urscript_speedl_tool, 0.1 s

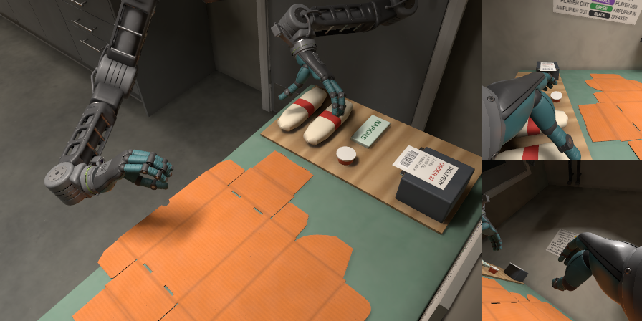R -214 644 550, 92 37 -14, 37 -93 -4, 40, tips 15 19 125, 21 74 126, 4 74 125, -12 75 122. L 109 681 782, -31 76 -57, -80 11 59, 96, tips 15 30 112, 21 -123 112, 4 -124 114, -13 -125 110. Base. Camera 1608, -6 74 67, 100 8 0

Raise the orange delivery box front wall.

speedl(in_tool([0.000, 0.000, 0.000, 0.00, 0.00, 0.00]), a=5) # right
rq_move(149) # right
set_thumb([0.000, 0.000, 0.000]) # right
set_index([0.000, 0.000, 0.000]) # right
set_middle([0.000, 0.000, 0.000]) # right
set_ring([0.000, 0.000, 0.000]) # right
speedl(in_tool([0.000, 0.000, 0.000, 0.00, 0.00, 0.00]), a=5) # left
rq_move(0) # left
set_thumb([0.000, 0.000, 0.000]) # left
set_index([0.000, 0.000, 0.000]) # left
set_middle([0.000, 0.000, 0.000]) # left
set_ring([0.000, 0.000, 0.000]) # left
set_base([0.185, 0.086, -0.61])
